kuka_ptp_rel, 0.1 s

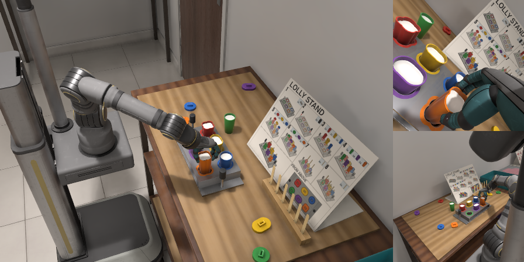R joints 109 29 64 97 5 46 -56, 382 -330 111, 2 1 -100, 100 -1 2, 34, tips 13 13 104, 20 60 105, 5 60 105. Torso joints 422. Base. Camera 49 -1163 1046, 25 70 -67, 94 -34 0

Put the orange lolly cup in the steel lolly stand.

PTP_REL {A1 -0.22, A2 0.41, A3 -0.31, A4 0.59, A5 -0.17, A6 -0.86, A7 -0.22}
GRIP(19.0)
